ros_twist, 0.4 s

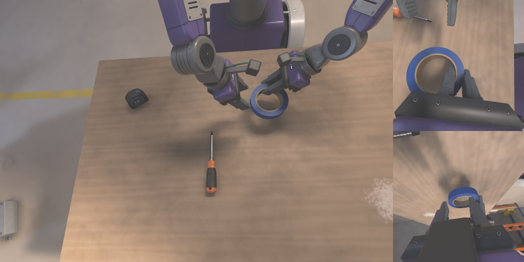R 559 -62 600, -2 52 -85, -100 -6 -1, 50. L 499 21 541, 1 -57 -82, -100 -1 0, 21. Camera 824 -125 1122, -30 -12 -95, -2 99 -12

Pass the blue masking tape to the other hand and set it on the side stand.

right_twist: {linear: {x: 0.017, y: 0.094, z: 0.008}, angular: {x: 0.14, y: 0.03, z: -0.11}}
right_gripper: {position: 0.050}
left_twist: {linear: {x: -0.044, y: -0.050, z: 0.032}, angular: {x: 0.00, y: 0.00, z: 0.00}}
left_gripper: {position: 0.000}
